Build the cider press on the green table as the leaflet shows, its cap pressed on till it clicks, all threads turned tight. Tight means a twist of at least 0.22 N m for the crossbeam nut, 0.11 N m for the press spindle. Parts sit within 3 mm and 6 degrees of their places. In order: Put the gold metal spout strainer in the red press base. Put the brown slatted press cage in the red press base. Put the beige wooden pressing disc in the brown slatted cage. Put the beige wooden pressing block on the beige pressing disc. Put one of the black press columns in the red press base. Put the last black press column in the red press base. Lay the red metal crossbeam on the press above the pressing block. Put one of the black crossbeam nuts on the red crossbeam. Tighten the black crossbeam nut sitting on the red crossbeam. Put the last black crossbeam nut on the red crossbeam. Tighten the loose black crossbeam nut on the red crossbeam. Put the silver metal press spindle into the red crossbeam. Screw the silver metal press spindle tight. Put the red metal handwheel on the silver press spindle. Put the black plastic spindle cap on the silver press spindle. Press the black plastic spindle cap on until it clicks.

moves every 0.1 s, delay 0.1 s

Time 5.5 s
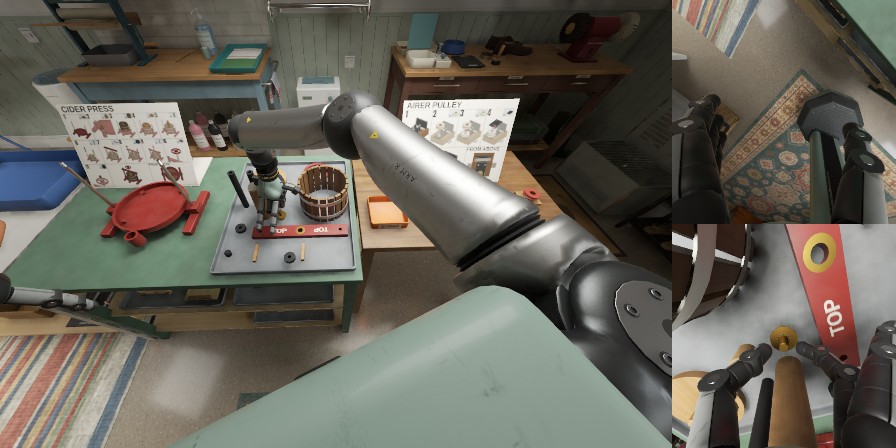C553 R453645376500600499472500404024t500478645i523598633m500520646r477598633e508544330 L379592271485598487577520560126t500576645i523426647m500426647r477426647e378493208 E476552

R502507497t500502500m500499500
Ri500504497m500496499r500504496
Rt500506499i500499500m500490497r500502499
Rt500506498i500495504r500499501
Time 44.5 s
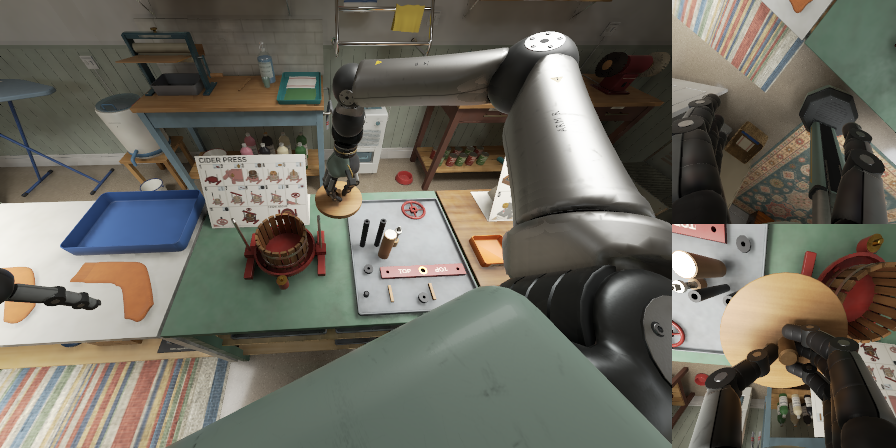C553 R506622375494600499404494471014t500487643i523507644m500519648r477508645e578529339 L383592272485598487577520560126t500576645i523426647m500426647r477426647e386491211 E476552

hold
hold
Rt500507498m500485495r500499500
hold
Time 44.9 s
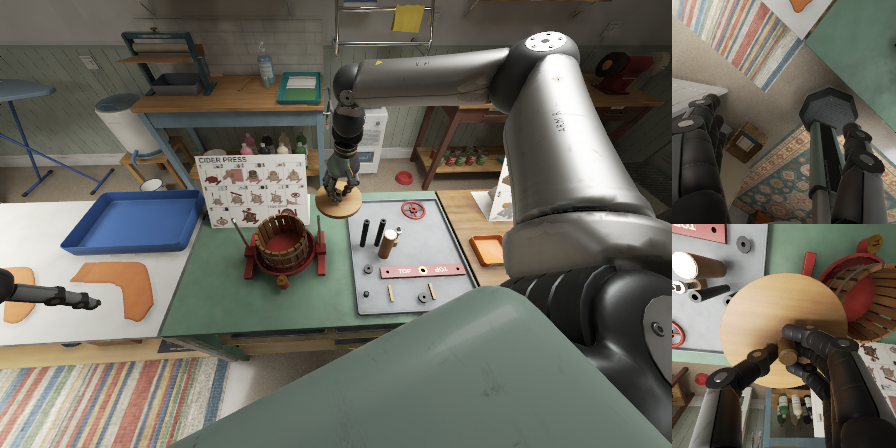C553 R506622375494600499404494471014t500487643i523507644m500519648r477508645e578529339 L383592272485598487577520560126t500576645i523426647m500426647r477426647e386491211 E476552

B501503498
B503512494
B506524487
L499502499500500500500 B509536480
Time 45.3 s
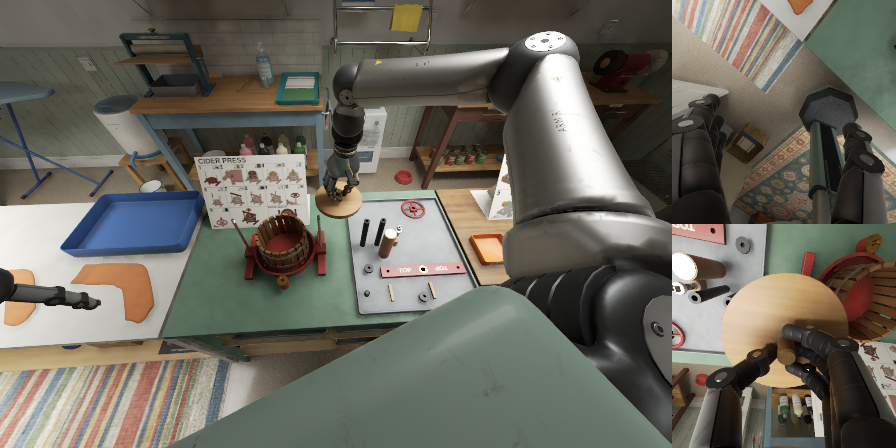C553 R505622375494600499404493471014t500486644i523507644m500518648r477507645e575529339 L382591272484598487577521560126t500576645i523426647m500426647r477426647e383491211 E476552

B512545475
B515553471
B516556469
B515557469
